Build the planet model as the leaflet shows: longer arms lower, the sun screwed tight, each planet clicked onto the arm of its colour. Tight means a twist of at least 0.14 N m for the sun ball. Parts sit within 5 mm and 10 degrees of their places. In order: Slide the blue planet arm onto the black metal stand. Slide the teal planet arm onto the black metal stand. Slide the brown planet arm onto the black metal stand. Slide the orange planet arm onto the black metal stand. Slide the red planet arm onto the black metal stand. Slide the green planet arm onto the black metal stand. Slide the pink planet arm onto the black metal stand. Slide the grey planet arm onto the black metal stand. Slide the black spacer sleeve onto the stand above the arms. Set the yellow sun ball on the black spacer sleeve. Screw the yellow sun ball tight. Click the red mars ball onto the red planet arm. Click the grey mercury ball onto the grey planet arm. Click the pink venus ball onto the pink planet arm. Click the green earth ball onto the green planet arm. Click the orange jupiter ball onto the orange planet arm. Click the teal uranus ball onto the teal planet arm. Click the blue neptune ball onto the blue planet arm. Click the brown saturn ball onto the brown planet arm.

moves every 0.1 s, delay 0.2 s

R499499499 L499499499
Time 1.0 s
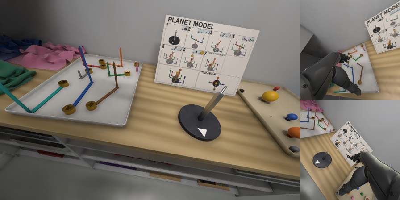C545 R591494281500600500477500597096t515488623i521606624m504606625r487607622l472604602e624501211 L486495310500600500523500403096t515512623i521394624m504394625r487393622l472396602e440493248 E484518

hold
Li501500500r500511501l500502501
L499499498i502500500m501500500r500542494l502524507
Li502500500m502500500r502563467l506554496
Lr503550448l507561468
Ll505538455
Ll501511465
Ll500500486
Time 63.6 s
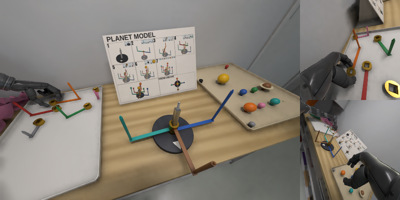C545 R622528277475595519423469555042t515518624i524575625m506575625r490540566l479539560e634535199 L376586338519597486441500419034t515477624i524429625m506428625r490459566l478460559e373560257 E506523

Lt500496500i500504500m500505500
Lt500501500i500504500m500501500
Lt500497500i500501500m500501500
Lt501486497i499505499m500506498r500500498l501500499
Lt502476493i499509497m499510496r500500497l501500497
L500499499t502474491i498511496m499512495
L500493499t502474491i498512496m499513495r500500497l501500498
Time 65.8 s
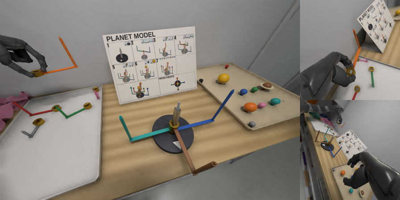C545 R622528277475595519423469555042t515518624i524575625m506575625r490540566l479539560e634535199 L402541330522597492466500406023t515472624i523435625m506433625r490457556l478458551e372547257 E506523

L555496483500482498500
L555496482500482499500
L555496482500482499500
L555496482500483499500e519486526
L556496482500483499500e524482530
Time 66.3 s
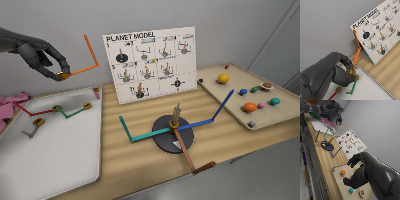C545 R622528277475595518423469555042t515518624i524575625m506575625r490540566l479539560e634535199 L430540321524597500496501400023t515472624i523435625m506433625r490457556l478458551e373547258 E506523

L556495482500482499500e529472530
L556495482500482499500e531461525
Re500500500 L555496483500482500500e534453520
L555496482500483500500e541448517
L555496482500483500500e546445512
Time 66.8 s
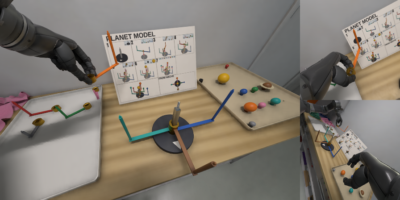C545 R622528277475595518423469555042t515518624i524575625m506575625r490540566l479539560e633535199 L458539313524597507526501404023t515472624i523435625m506433625r490457556l478458551e385536270 E506523

L555496482500482499500e551443506
L554495482501482499500e557444500
L554495482501482499500e564452499
L554496482500482500500e568457494
L554496483500483500500e571467493
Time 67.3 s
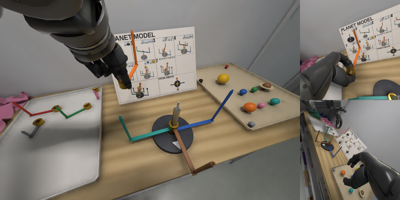C545 R622528277475595519423469555042t515518624i524575625m506575625r490540566l479539560e633535199 L485538304520597515554502416023t515472624i523435625m506433625r490457556l478458551e408508275 E506523

L554496483501483499500e572478493
L550500484501484499500e567489495
L543505486500486499500e559491490
L528510490500491500500e539492488
L512512495e519496493
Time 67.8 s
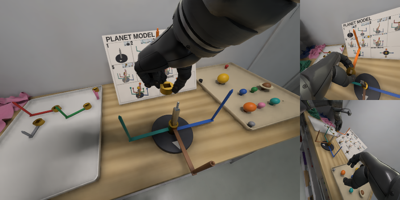C545 R621528277475595518423469555042t515518624i524575625m506575625r490540566l479539560e633535200 L512537297515597521576502436023t515472624i523435625m506433625r490457556l478458551e443494272 E506523

L502509498500499499500
hold
hold
hold
hold
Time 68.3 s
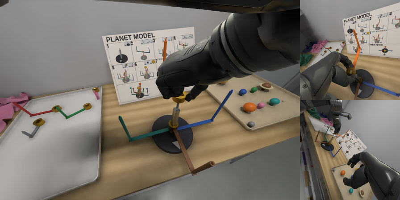C545 R621528277475595519423469555042t515518624i524575625m506575625r490540566l479539560e633535199 L517542295514597521580502440023t515472624i523435625m506433625r490457556l478458551e453492269 E506523

hold
L499499499
hold
hold
L498499499
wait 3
L499506500
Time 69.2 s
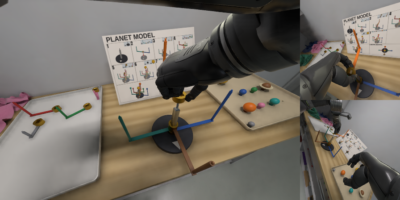C545 R621529277475595519423469555042t515518624i524575625m506575625r490540566l479539560e633535200 L517542295514597521580502440023t515472624i523435625m506433625r490457556l478458551e452492269 E506523

L500513500
L500517501499500500500
L499516500
L499514500
L499512499
L499510499
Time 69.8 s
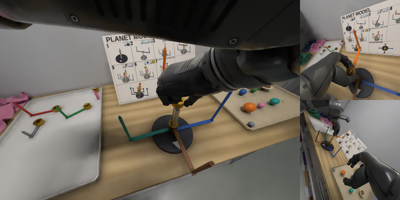C545 R621529277475595519423469555042t515518624i524575625m506575625r490540566l479539560e633535199 L517548295514597520580501440023t515472624i523435625m506433625r490457556l478458551e453494271 E506523

L498510499
L499514499
L499520499
L498527499
L498529499e507521516
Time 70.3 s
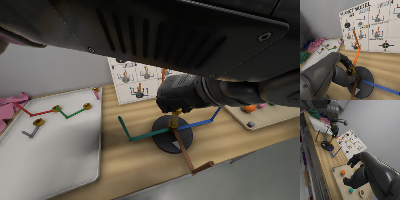C545 R621529277475595519423468555042t515518624i524575625m506575625r490540566l479539560e633535200 L517555296514597521580501440023t515473624i523435625m506433625r490457556l478458551e454496274 E506523

L499528499
L499524499
L498516499e505512508
L498509499e503512508
hold
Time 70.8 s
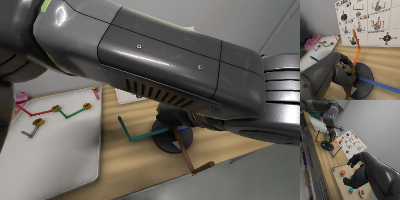C545 R621528277475595518423469555042t515518624i524575625m506575625r490540566l479539560e633535199 L517568295514597520580501440023t515473624i523435625m506433625r490457556l478458551e456504279 E506523

L499501499
Lt501475491m500512496l500500499
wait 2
Lt500487496i499506498m500506498
Lt500501500i500501500m500501500l500500501
Li500499500m500499500
Lt500501500i500498500m500498500
L499500499t500501500i500497500m500498500
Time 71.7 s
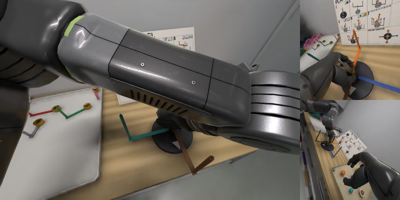C545 R621529277475595519423469555042t515518624i524575625m506575625r490540566l479539560e633535200 L517571296514597521580501440026t515475624i524435625m506432625r490457556l478458551e456507282 E506523

Lt500502500i500497500m500497500
Lt500508500i500491500m500493500r500500503l501502502
Lt500507500i500489501m500495500r500501504l500501503
Lt500504500r500502507l501501505
Li500498500l501501503
L499494499i500501500r499499503l501500502
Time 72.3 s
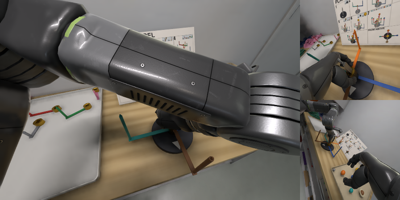C545 R621529277475595519423469555042t515518624i524575625m506575625r490540566l479539560e633535199 L517571295514597520580501440041t515481624i524426625m506425625r490458559l478460553e456507282 E506523

L499486499i500502500r500500502l500500502
L499474499r500500502e498483488
L499462499r500501502l500500502e497474480
L497451500e493473479
L492446501
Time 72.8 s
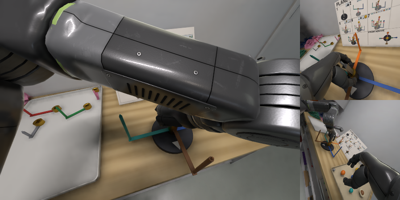C545 R621529277475595518423469555042t515518624i524575625m506575625r490540566l479539560e633535199 L517567295514597520580501440042t515482624i524425625m506425625r490459565l478460558e456504280 E506523

L480452504499501500500l501501501
L464467508498502501500
L451484512498503502500
L445498513498503502500
L445507513498503502500e448509501
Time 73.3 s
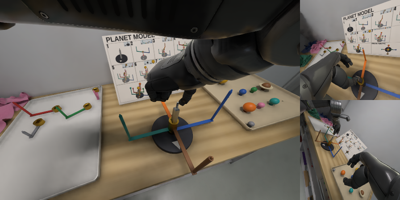C545 R621529277474595519423468555042t515518624i524575625m506575625r490540566l479539560e633535200 L510544297514597519579501439042t515482624i524425625m506425625r490460566l479461559e445495273 E506523

L445509513498503502500e448512498
L443509513498504502500e447515495
L443510512497504502500e448519494
L444509512497503502500e450520491
L445509513498503503500e453522489
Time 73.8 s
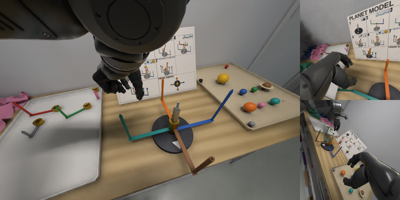C545 R621528277474595519423468555042t515518624i524575625m506575625r490540566l479539560e633535199 L483546304512598515575501434042t515482624i524425625m506425625r490460566l479461560e418499273 E506523

L444510513498503503500e454524485
L445510513498503502500e456525482
L443510513498503502500e458526479
L444509513498504502500e462528479
L444509513498504503500e465531480
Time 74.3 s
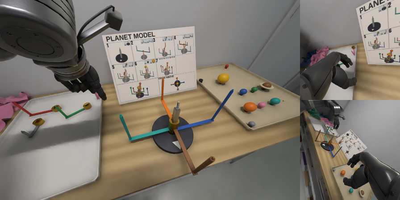C545 R622528277474595518423468555042t515518624i524575625m506575625r490540566l479539560e633535199 L455552311509599509571500430042t515482624i524425625m506425625r490460566l479461560e393511266 E506523

L444510513498503503500e468531479
L444510512499503503500e473528477
L443510513499503502500e475527475
L444510513498503502500e479524476
L444509513498503502500e484521479
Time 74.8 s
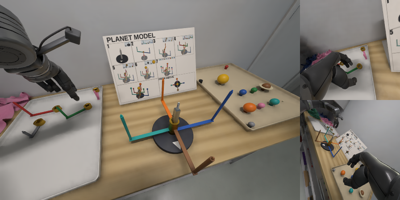C545 R622529277475595519423468555042t515518624i524575625m506575625r490540566l479539560e634536200 L427557318505600505567500426042t515482624i524425625m506425625r490460566l479461560e376526255 E506523

L446510512498503503500e486520481
L445513512499503503500e488520482
L451518511499503503500e490518484
L458525509499503502500e492516485
L472526507
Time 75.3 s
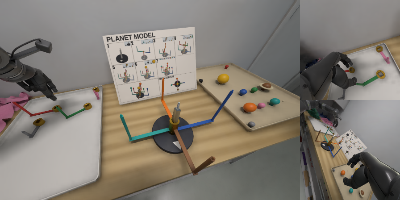C545 R622528277475595519423468555042t515518624i524575625m506575625r490540566l479539560e634535200 L400563325502600501562500422042t515482624i524425625m506425625r490460566l479461560e368537245 E506523

L484522503500501501500
L495514501
L499506499
hold
L500499499
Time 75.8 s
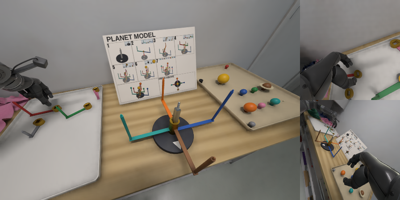C545 R622528277475595519423469555042t515518624i524575625m506575625r490540566l479539560e634535200 L387574328500600500560500420042t515482624i524425625m506425625r490460566l479461560e365543240 E506523

hold
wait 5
L501507498
L501516498
L500524497
L500523498
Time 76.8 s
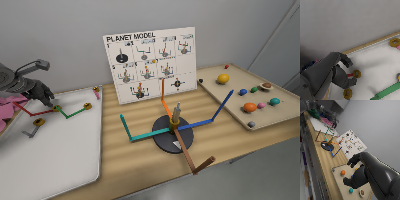C545 R622528277475595519423469555042t515518624i524575625m506575625r490540566l479539560e634535200 L387576328500600500560500420042t515482624i524425625m506425625r490460566l479461560e365543240 E506523

L500519498
L500512499
hold
L500501500
hold
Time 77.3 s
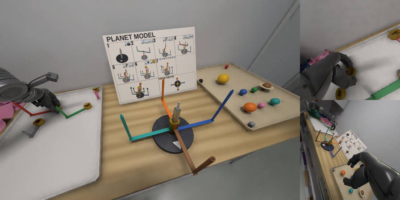C545 R622528277475595519423469555042t515518624i524575625m506575625r490540566l479539560e634535200 L387586328500600500560500420042t515482624i524425625m506425625r490460566l479461560e364546238 E506523

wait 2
Lt500495500i500505500m500505500
hold
Li500505500m500505500
Lt500496500i500505500m500505500
Li500505500m500505500
Lt500496500i500505500m500505500
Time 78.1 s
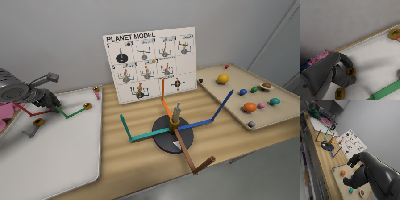C545 R622528277475595519423469555042t515518624i524575625m506575625r490540566l479539560e634535200 L388586328500600500560500420033t515477624i524430625m506430625r490460566l479461560e364546238 E506523

Lt500501500i500505500m501500500
Lt500499500i500501500m500501500
Lt500490498i499504499m500505498r500500499l500500499
Lt502479494i499508497m499510496r500500497l500500497
Ll501500497
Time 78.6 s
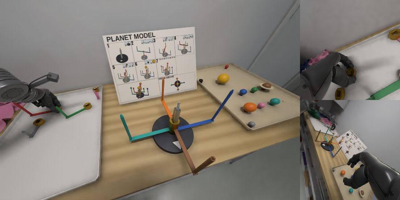C545 R622528277475595519423469555042t515518624i524575625m506575625r490540566l479539560e634535200 L388586328500600500560500420028t515477625i524435626m506433626r490460566l479461560e364546238 E506523

Lt501481495i499509497m500510497r500500497
L500495499r500500497l501499497
L500488499
L500475499t501482495r500500497l500500498
L499461499r500499497l500500498
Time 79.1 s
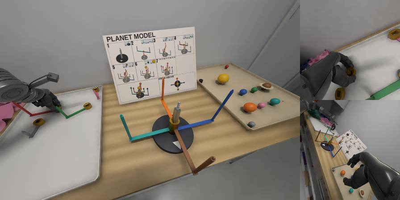C545 R622528277475595519423469555042t515518624i524575625m506575625r490540566l479539560e634535200 L388586328500600500560500420024t515474624i524436625m506434625r490460562l479461556e364546238 E506523

L504450498
L511445497t502481495m499511496r500499498l500499498e507479511
L524450493500501500500t502478494i498510497m499512495r500499498
L538460490t502476492i498512496m499513494l500499499
L550472487t502475492m500514494r499499499l500499499
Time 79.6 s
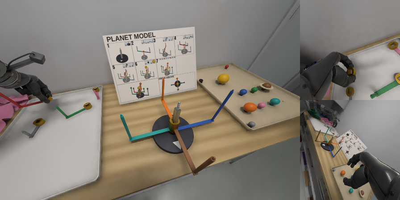C545 R622528277475595519423469555042t515518624i524575625m506575625r490540566l479539560e634535200 L390567327500600500560500420024t515474624i524436625m506434626r490459558l479460552e366541241 E506523

L556482486499501500500r499499499
L558488485m500513495e517475521
L557490485500501500500
L557489485500501500500
L558489485
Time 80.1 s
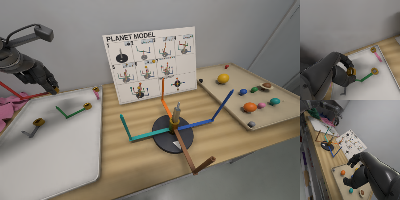C545 R622528277475595518423469555042t515518624i524575625m506575625r490540566l479539560e634535199 L413554321500600500559500419023t515474624i524436625m506434625r490458556l478459551e372530250 E506523

L558489486499501500500e532471526
L558489486e535470524
L557489485500501500500e538471523
L558489484e542473522
L557489485500502500500e545474520
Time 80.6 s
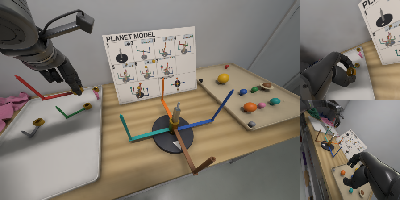C545 R622528277475595518423469555042t515518624i524575625m506575625r490540566l479539560e633535199 L442549314499600500558501418023t515474624i524436625m506434625r490458556l478459551e386516262 E506523

L557489485e548476518
L557488486e551478516
L557489485e552480513
L557489485499501500500e554482510
L557489485e555484506
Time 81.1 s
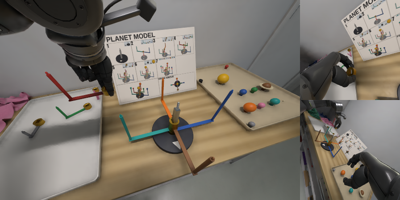C545 R622528277475595519423469555042t515518624i524575625m506575625r490540566l479539560e633535199 L471544307498600500556501417023t515474624i524436625m506434625r490458556l478459551e409503271 E506523

L556489485500501500500e555487503
L557489485500502499500e556489499
L555491485
L550495487
L538502490
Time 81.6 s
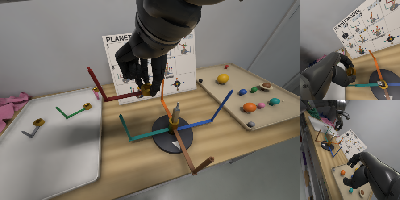C545 R622529277475595518423469555042t515518624i524575625m506575625r490540566l479539560e633535199 L501539299498600500555501416023t515474624i524436625m506434625r490458556l478459551e437495273 E506523

L523509493501501500500
L508511497
hold
L499501499
hold
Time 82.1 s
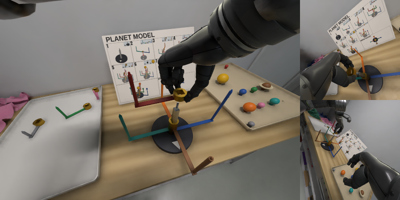C545 R621529277475595519423469555042t515518624i524575625m506575625r490540566l479539560e633535200 L517541295498600500554501416023t515474624i524436625m506434625r490458556l478459551e453495273 E506523

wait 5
L498498499
hold
L498499499
L498499499
hold
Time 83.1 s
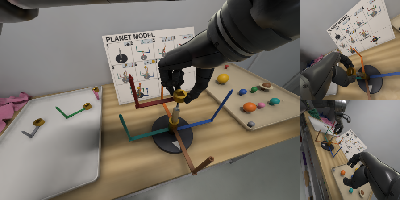C545 R621528277475595519423469555042t515518624i524575625m506575625r490540566l479539560e633535199 L517542295498600500554501416023t515474624i524436625m506434625r490458556l478459551e453495273 E506523

hold
L500506500498499502500
L500514501497497503500
L500519501497497503500
L499518501
L499515499e504504503
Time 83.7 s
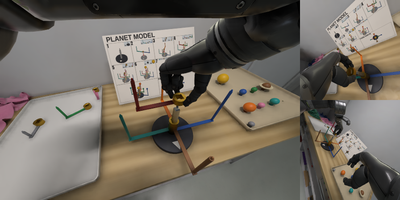C545 R621528277475595519423469555042t515518624i524575625m506575625r490540566l479539560e633535200 L517546295495600497555500417023t515474624i524436625m506434625r490458556l478459551e454497274 E506523

L499513499500500500500
L499510498
L499512499
L499518499
L499525499
